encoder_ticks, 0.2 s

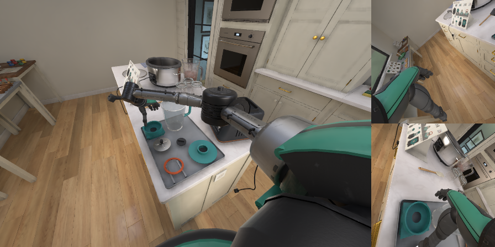R joints 80 17 -84 60 42 -85 76, 641 -143 123, -7 -10 -99, 83 -55 0, 96, tips 15 -21 117, 21 116 119, 4 116 119, -13 117 115, -28 114 95. L joints 30 78 9 113 79 -95 20, 411 406 375, 0 0 -100, -100 0 0, 96, tips 15 12 123, 21 -106 124, 4 -106 125, -13 -107 122, -28 -104 102. Torso joints 384. Base. Head -30 40. Camera 81 -43 538, 65 -38 -65, -50 -87 1
2955,2241,1093,2727,2524,1085,2918,96,15,-21,117,21,116,119,4,116,119,-13,117,115,-28,114,95,2386,2938,2151,3331,2952,966,2281,96,15,12,123,21,-106,124,4,-106,125,-13,-107,122,-28,-104,102,384,0,0,2048,1707,2503

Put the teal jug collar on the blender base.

2919,2229,1085,2700,2499,1124,2933,96,15,-22,117,21,116,119,4,116,119,-13,117,115,-28,114,95,2385,2937,2153,3331,2952,965,2281,96,15,12,123,21,-106,124,4,-106,125,-13,-107,122,-28,-104,102,384,0,0,2048,1707,2503
